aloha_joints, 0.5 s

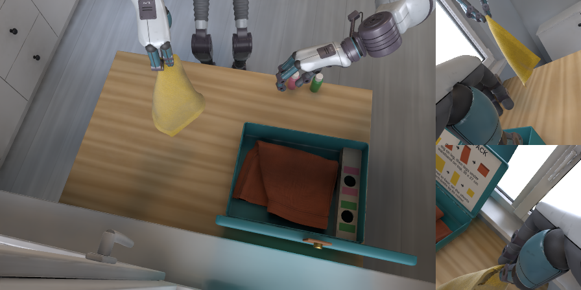R joints 152 46 -103 113 81 -75 66, 719 -115 1198, 1 0 -100, 100 5 1, 0, tips 19 47 154, 30 65 155, 7 66 154. L joints 112 68 -83 106 133 -48 -57, 683 213 1026, 10 -36 -93, -21 90 -38, 39, tips 21 -28 153, 30 -88 154, 6 -88 154. Torso joints 407. Camera 1217 38 1873, -37 -4 -93, 0 100 -4
[1.952, 1.195, -1.446, 1.853, 2.323, -0.846, -0.998, 0.33, 0.021, -0.028, 0.153, 0.030, -0.088, 0.154, 0.006, -0.088, 0.154, 2.652, 0.794, -1.795, 1.968, 1.412, -1.304, 1.156, 0.00, 0.019, 0.047, 0.154, 0.030, 0.065, 0.155, 0.007, 0.066, 0.154, 0.407]

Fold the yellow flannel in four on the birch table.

[1.952, 1.195, -1.446, 1.853, 2.323, -0.846, -0.998, 0.33, 0.021, -0.028, 0.153, 0.029, -0.088, 0.154, 0.005, -0.088, 0.154, 2.652, 0.794, -1.795, 1.968, 1.413, -1.305, 1.156, 0.00, 0.026, 0.084, 0.137, 0.028, 0.039, 0.144, 0.007, 0.055, 0.148, 0.407]
